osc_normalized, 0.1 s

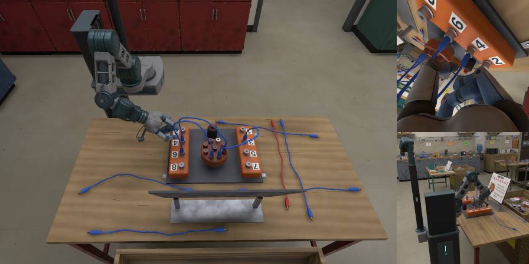R 275 -465 154, 78 2 -63, 5 99 10, 23, tips 0 -27 158, -15 0 130, 0 16 157, 23 0 97. Base. Camera 365 -1137 990, 2 62 -78, 100 -3 0

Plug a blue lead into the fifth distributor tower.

[-0.009, 0.034, 0.027, 0.127, 0.124, -0.106, 0.70, 0.000, 0.000, 0.000, 0.000, 0.000, 0.000, 0.000, 0.000, 0.000, 0.000, 0.000, 0.000, 0.000, 0.000, 0.000]
